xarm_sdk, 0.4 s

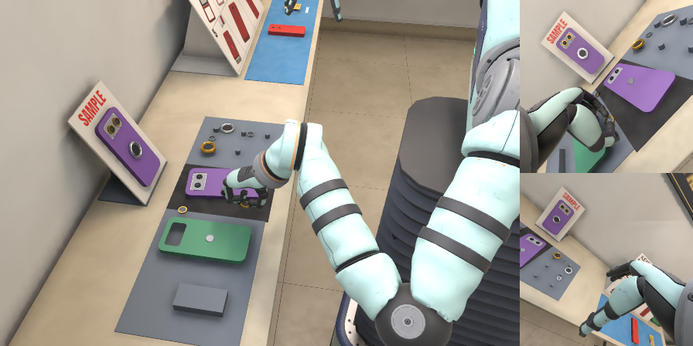R 406 -34 272, 0 0 -100, 100 0 0, 81, tips 13 -10 103, 18 89 104, 3 89 105. L 431 282 33, 0 -1 -100, -99 -11 0, 5, tips 15 -26 91, 15 -50 92, 5 -37 56. Camera 209 797 660, 25 -67 -70, -94 -35 0
right.set_servo_cartesian([406.4, -33.7, 271.7, 179.9, 0.0, 90.0])
right.set_gripper_position(850)
right.move_thumb(12.6, -10.3, 103.3)
right.move_index(17.8, 89.0, 104.3)
right.move_middle(3.4, 89.5, 105.3)
left.set_servo_cartesian([431.4, 281.8, 32.6, 179.8, -0.3, -83.8])
left.set_gripper_position(51)
left.move_thumb(14.7, -26.2, 90.7)
left.move_index(15.0, -50.1, 91.8)
left.move_middle(5.5, -37.2, 56.2)

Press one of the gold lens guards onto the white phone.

right.set_servo_cartesian([407.2, -33.9, 271.2, 180.0, 0.0, 90.0])
right.move_thumb(12.6, -10.2, 103.3)
left.set_servo_cartesian([512.0, 257.7, 35.7, 179.7, -0.2, -83.8])
left.set_gripper_position(0)
left.move_thumb(15.8, -33.3, 87.4)
left.move_index(16.0, -43.1, 88.8)
left.move_middle(5.5, -36.7, 54.6)
